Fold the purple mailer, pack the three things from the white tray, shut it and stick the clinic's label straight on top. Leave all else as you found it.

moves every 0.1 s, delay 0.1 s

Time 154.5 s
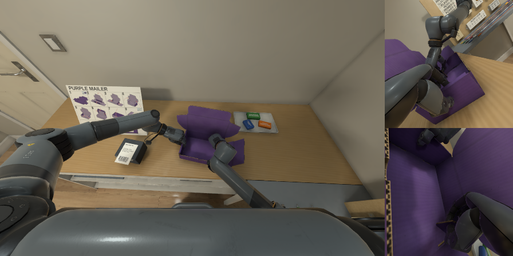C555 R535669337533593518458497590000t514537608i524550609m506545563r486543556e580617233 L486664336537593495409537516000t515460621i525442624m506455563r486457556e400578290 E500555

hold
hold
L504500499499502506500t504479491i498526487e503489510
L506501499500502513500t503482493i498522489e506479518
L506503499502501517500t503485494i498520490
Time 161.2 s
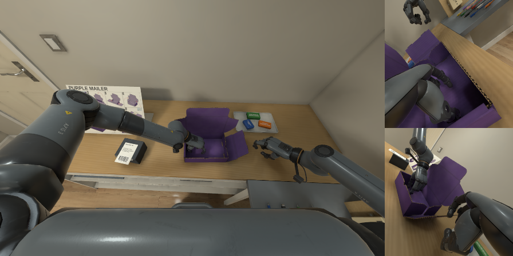C555 R581644318472591530439459568012t517526608i526566609m506544575r487540567e620568212 L506671330500600499400500501032t517487624i526421625m506456575r487460566e421562309 E500555

hold
L499508499
L499509499
hold
hold
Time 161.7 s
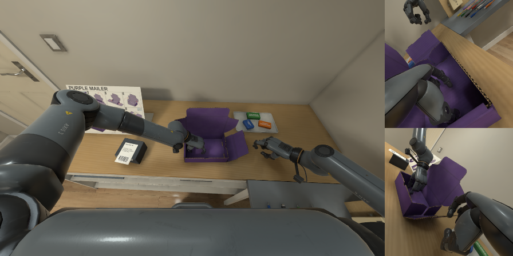C555 R581643318472591530439459568012t517526608i526566609m506544575r487540567e621568212 L506672330501600499400501501032t517487623i526421625m506456575r487460566e421563310 E500555

hold
Rt500499503i500503504 Lt499497501
Rt500490511i501513513
Rt499476515i502528515 Lt499496501
Rt500468511i503531509
Rt500473504i502524501
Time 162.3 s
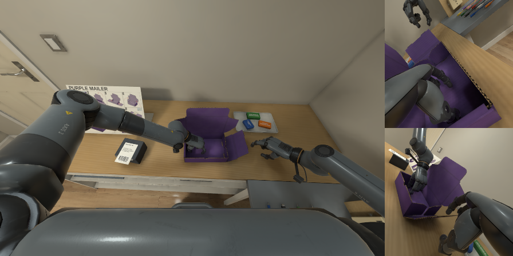C555 R581643318472591530439459568039t516510621i527588624m506544575r487540567e620568212 L506671330500600499400500501032t517487624i526421625m506456575r487460566e421563310 E500555

Rt501484500 Li500497501
Rt501493499
Rt500497499
Ri500501500 L499510499
L499511499t499497499
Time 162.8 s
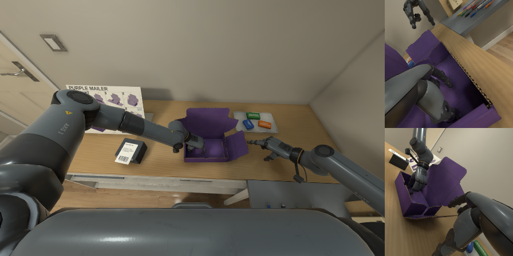C555 R581643318472591530439459568070t517488622i529605623m506544575r487540567e621568212 L506671330500600499400501501031t517487624i526421625m506456575r487460566e421562310 E500555

Rt500499500
Li500496500
Lt500496500
Lt500495500
R502505502t500504501i499491501
R507515505500499500500t500509502i499486502e498511505
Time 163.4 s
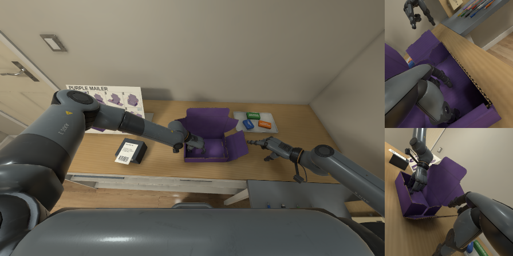C555 R581643318472591530439459568071t517487622i529606624m506544575r487540567e621568212 L506671330501600499400501501032t517487623i526421625m506456575r487460566e421563310 E500555

R511526508500497500500t500511502i499485501e495523509 Li500496500
R511530512501496500500t500513501i499488500e492530513
R504526513501495500500t500512500i499489500e493527515
R486510511500491500500t500509500i499489500e498513517
R472496509500488500500t500510500i500495500e503502518
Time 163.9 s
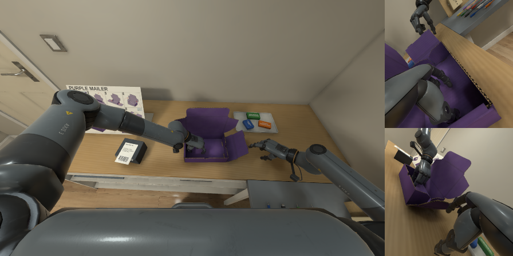C555 R584655321470591529435458563045t517503624i527585625m506544575r487540567e618580218 L506672330500600499400500501032t517487623i526421625m506456575r487460566e421563310 E500555

R468492509500486500500t500510500i500495500
R469495509500484500500t500498500i500498500 Lt499495500
R471499509500483500500t500503500i499491499m500500499r500500499
R471502509500483500500t501512499i499483497m500500497r500500497
R469503509499483500500t501523497i498476494
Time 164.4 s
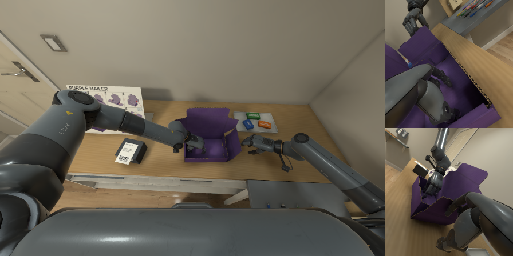C555 R568653325463591520420458543033t517510624i526576625m506544575r487540566e618583230 L506672330500600499400500501032t517487623i526421625m506456575r487460566e421563310 E500555

R470504509499484499500t500502500i501506501m500499500r500499500 Li500496501
R471504508500485499500t499494500i501517503m500500503r500500503e493509530 Lt499495500
R473505507500485498500i502523504
R475507507499486496500i502515501
R475511506498488493500i502518501
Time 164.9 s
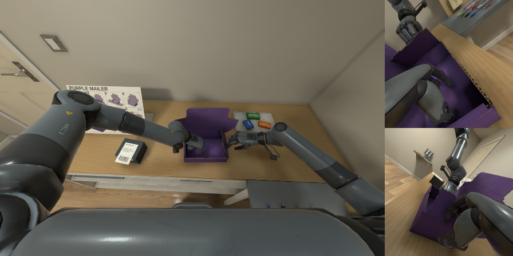C555 R553655329460591508410459517022t517518623i525568624m506544575r487540567e614589245 L506672330501600499400501501032t517487623i526421625m506456575r487460566e421563310 E500555

R478513504498492488500i501516501 Lt500493501
R485511503499496485500
R492509502499498484500i500501500 Lt500494500
R496507502499499487500i500498500
R498504502500500493500i499495500
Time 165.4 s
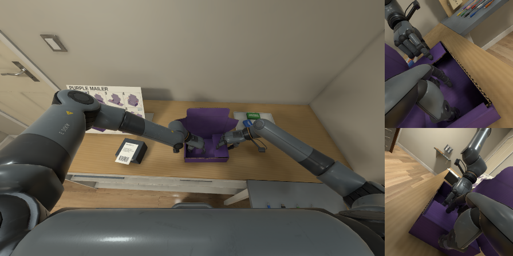C555 R544660330480598501402480505032t517516623i527586625m506544575r487541567e612589257 L506672330500600499400500501031t517485624i527420625m506456575r487460566e422563310 E500555

Ri499494500
Ri499494500 Lt500495500
Ri499494500
Rt501504500m500500499r500500499 Lt499496500
Rt501513498i499487498m500500497r500500497
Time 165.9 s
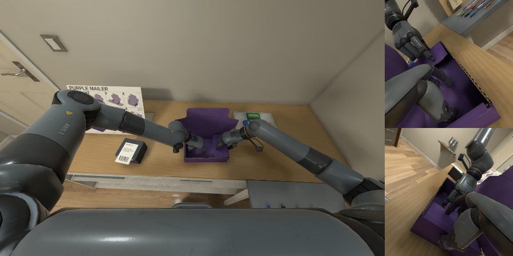C555 R543661330486599501401486505030t516516623i527581625m506544575r487541567e612589258 L506672330500600499400500501031t517486624i526421625m506456575r487460566e421563310 E500555

Rt502522496i498479496
R500503501500500496500t503531492i498471492m500500497r500500497 Lt500496499
R499505501499500490500t503531491i498476493m500500497r500500497
R497506501499500487500t504535488i498478492m500500497r500500497
R497506501500500489500t504534487m500500497r500500497
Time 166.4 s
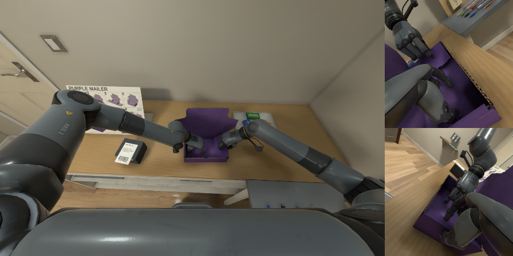C555 R544662330493600500400493505009t516527622i525560621m506544571r487541563e612588259 L506672330501600499400501501032t517487623i526422625m506456575r487460566e421563310 E500555

R496505501500499491500t504532488i499484493m500500497r500500497 L498510499
R496505501499499491500t504530488m500500497 Li501494500
R498506501499500491500i499484493m500500497r500501497 L498511500t500495500
R499507501499500492500m500500497
R501508501499499494500m500500497 L499511499
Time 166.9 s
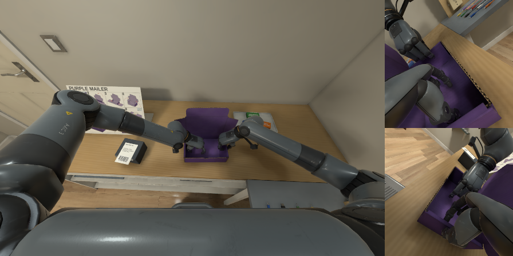C555 R545662330512599500401512506003t516532622i525557621m506544567r487541559e611587263 L506672330501600499400501501031t517486623i526421625m506456575r487460566e421563310 E500555

R502509501m500501498r500501499
R504510501 L500511499t500497501
Li500497501
R505510501t504529488i498482492 Lt500498501
hold
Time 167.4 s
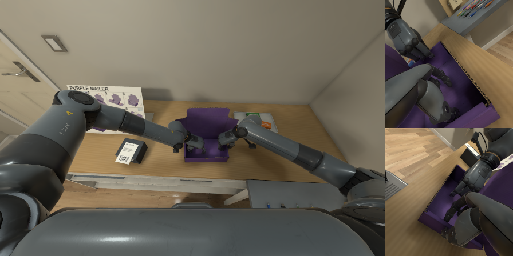C555 R546662331516599499402516505004t516531622i525558621m506545564r486542557e611587264 L506672330500600500400500501031t516485624i527419625m506456575r487460566e422563310 E500555

R505510501 Li500498500
Lt500499500
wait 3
Lt501500500
hold
Li500499500
Li500499501
hold
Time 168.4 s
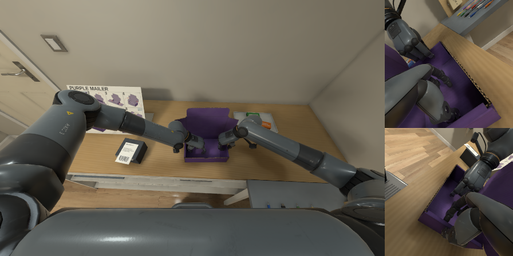C555 R546662330516599499401516506003t516532622i525558621m506545564r486542557e611587264 L506672330501600500400501501031t517486623i527420625m506456575r487460566e422563310 E500555

R506511501
hold
hold
R507510501500499505500 Li500498500
R508510501500499511500
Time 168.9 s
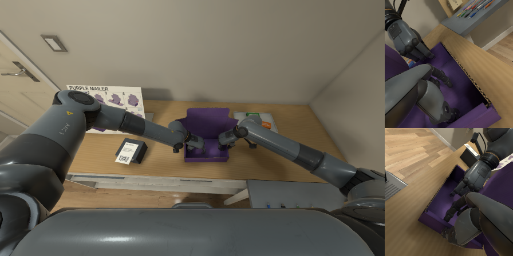C555 R546662330515599499401515505003t516532622i525558621m506545564r486542557e612587264 L507672330501600500400501501031t517486623i526421625m506456575r487460566e422563310 E500555

R509510501500499514500 Lt501500501
R508510501500499515500e503501491
R507510501500500515500
R506510501500500516500
R505510501500499516500t504523490i498477489
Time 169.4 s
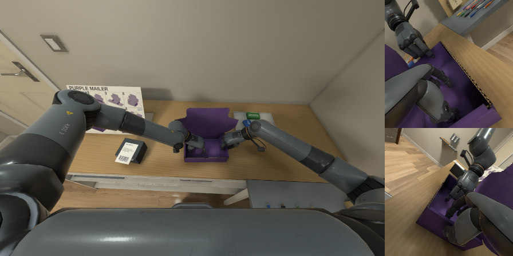C555 R547662330487599501401487506000t516537621i525562623m506545564r486542557e613587259 L506672330500600500400500501031t517486624i526421625m506456575r487460566e422563310 E500555

R504509501501499516500 Li500497500
R503509501501500515500t504520491i498475488 Lt501499500
R503508501500500513500
R501507501500499508500t503518492i498473487
hold
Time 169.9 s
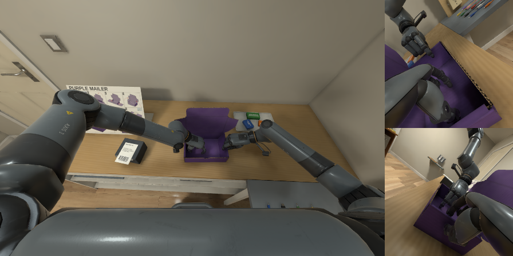C555 R548663330461592503408461505000t517541619i525565624m506545564r486542557e610593255 L506672330500600499400500501032t517487624i526421625m506456575r487460566e421563310 E500555

R499506501499499501500t503516493 Lt501499500
hold
hold
R498507501499500492500t503514495i498475489
R497509501499500485500t502510497i498479491
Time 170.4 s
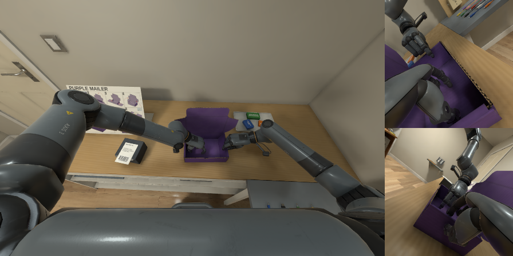C555 R548663330461592502408461505000t517541619i525565624m506545564r486542557e610593255 L506672330500600499400500501032t517487624i526421625m506456575r487460566e421563310 E500555

R497511501499499482500t502508498i499481492 Li500496501
R497514501499499481500t502509497i499484494
R497517501499500480500t502508497i499485495 L498512500i500496500
R498520501498500482500t502508498i499487497
R500523501498500488500i499489497e496501510 L499513500
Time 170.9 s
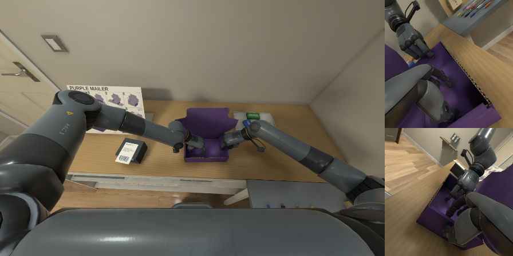C555 R547664331493600502400493505001t517537620i525563622m506545564r486542557e613587260 L506672331501600500400501501031t517486623i527421625m506456575r487460566e422563311 E500555

R502523501t502510497
R504520500t502511497i499489497
R505520500 Lt502500500
Li500498501
hold
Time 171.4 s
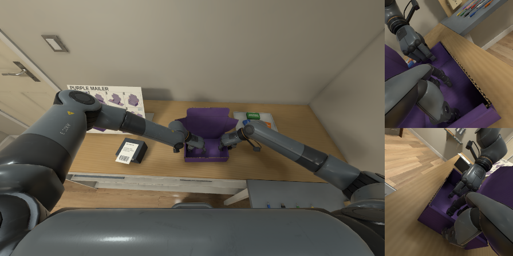C555 R547666331499600501400499505005t517533622i525563622m506545563r486542557e612587263 L507672331500600500400500501032t517486623i527420625m506456575r487460566e422563311 E500555

hold
R506520500
R506522500
hold
L499512500
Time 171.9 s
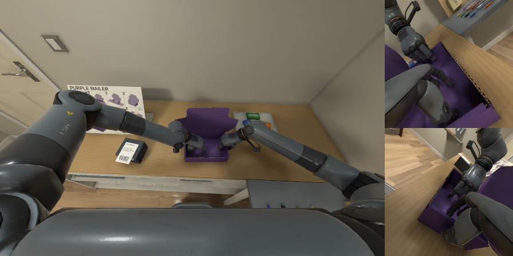C554 R547666332499600501400499505006t517532622i525563622m506546562r486542557e612587263 L507672331501600500400501501032t517486623i526421625m506456575r487460566e422563311 E500555

L499513500t502500501
hold
hold
R506515500i499491498
R505509500498500498500
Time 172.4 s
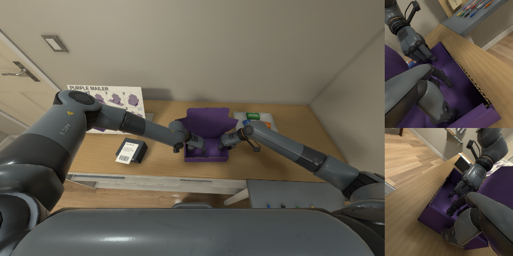C554 R547666332499600502400499505006t517532622i525563622m506546562r486542557e612587263 L507672331501600500400501501031t517486624i526421625m506456575r487460566e422563311 E500555

R504505500498500494500i499490498
R503502500499500490500 Li500497500
R502499500499500488500 L498512500
R501498500499500488500
R501499501499500492500t501510497i499487497 L498511500
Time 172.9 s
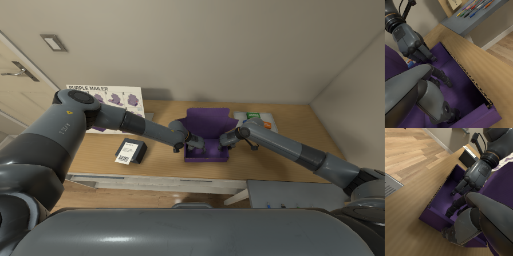C555 R547665330513599500401513506005t517534622i525566623m506545563r486542557e612586263 L507672330500600499400500501032t517487624i526421625m506456575r487460566e422562310 E500555

Rt501508497i499488497 Lt502499500
R502500500500499499500t501507497i499490497 L497511499
Rt501506498i499491498
Rt501505499i499492498
Ri499491498
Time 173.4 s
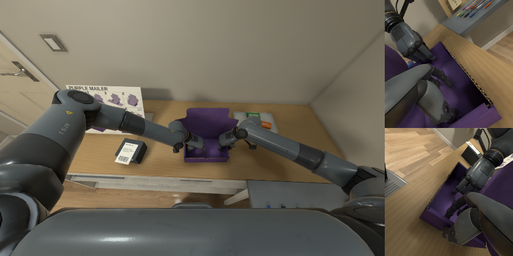C555 R547664330517599500402517505006t517533622i525566624m506545563r486542557e612585264 L506672329501600499400501501032t517487623i526421625m506456575r487460566e422562310 E500555

Rt501509497i499488496 Lt501499501
Rt502519492i498478491m500500501r500500501
Rt504525489i498472487
Rr500501500 L498512499
Rt504527488i498470486m500500499 Lt501499500
Rr500500499
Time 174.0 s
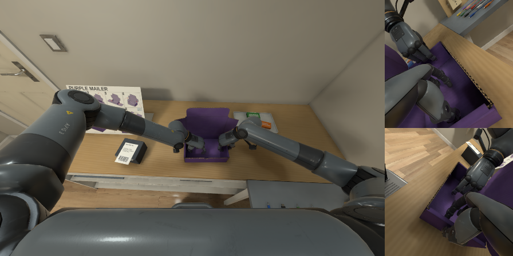C555 R547664330517599500402517506004t517535622i525564623m506545564r486543557e612585264 L506672330500600499400500501032t517487624i526421625m506456575r487460566e422562310 E500555

L498511499
hold
R502501501
hold
Rt505528488i498473487
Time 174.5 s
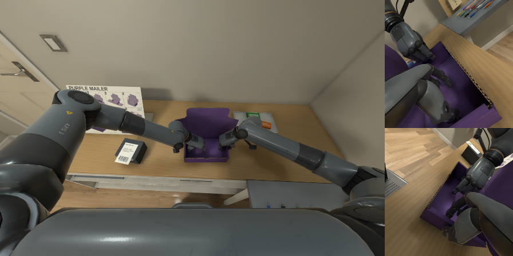C555 R547665330517598500402517506000t517537621i525559622m506545563r486543556e612585264 L506672330500600499400500501032t517487624i526421625m506456575r487460566e421563310 E500555

hold
hold
Lt501498500
hold
R501501501500499506500
R502501500500499513500
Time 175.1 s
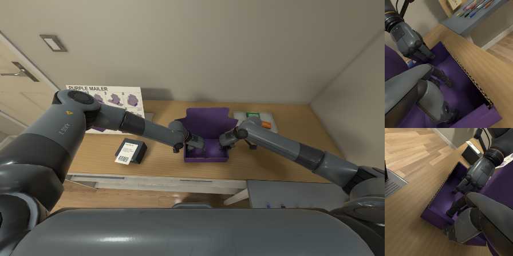C555 R547664330516599500401516505000t516538622i525558622m506545563r486543556e612585264 L506672330500600499400500501032t517487624i526421625m506456575r487460566e421563310 E500555

R503501500500500516500
R503501501500500517500
R502501501500499517500 Lt500497500
R502501501500499516500t504524489i498474486
R502501501500500516500
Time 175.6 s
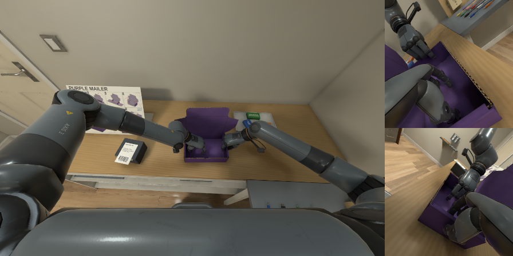C555 R548665330487599501401487505000t517540621i525559623m506545563r486543556e613586259 L506672330501600499400501501032t517487623i526421625m506456575r487460566e421563310 E500555

R502501501500500516500
R501501501501499516500 Li500496501
R501501502501499514500
R500500502500499509500i498472484
Lt500496500
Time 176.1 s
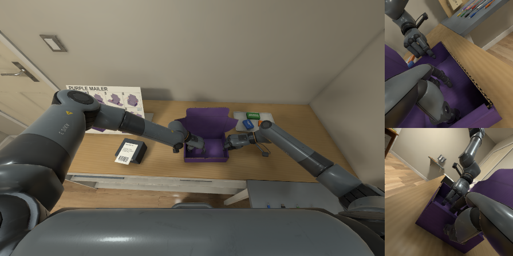C555 R548665330461592503408461505000t516541621i525560624m506545563r486543556e610592255 L506672330501600499400501501032t517487623i526421625m506456575r487460566e421563310 E500555

Rt505521490
hold
hold
R497501501499499493500t503517493i498476487
R496502501498499485500t503514495i498478489
R496504501498500482500t502511496i498480490e508484511
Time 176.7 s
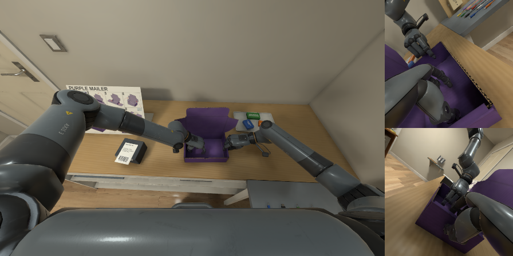C555 R548665330464593503407464505000t517541621i525560624m506545563r486543556e610592255 L506672330501600499400501501032t517487623i526421625m506456575r487460566e421563310 E500555

R496507501499500481500t503510497i499482491
R496510501499500481500i499483492 Li501496500
R497513501498500482500t502509497i499484493 Lt501496501
R499516501498500488500t502513495i499488495 L499512500
R501518500i499490496
